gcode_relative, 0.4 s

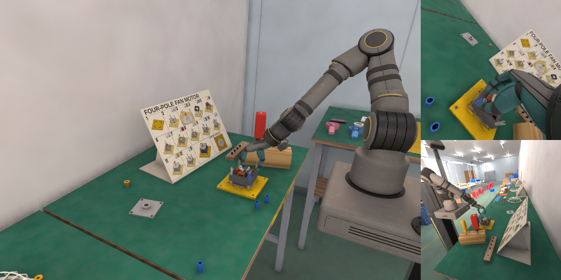R 422 6 106, 3 4 -100, 99 14 3, 26, tips 12 20 104, 20 59 105, 6 58 105. Base. Camera 144 818 577, 44 -81 -40, -88 -48 1

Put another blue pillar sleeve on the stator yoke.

G91 G1 X-17.1 Y18.2 Z-16.1 A-0.8 B0.4 C15.8 S26.6
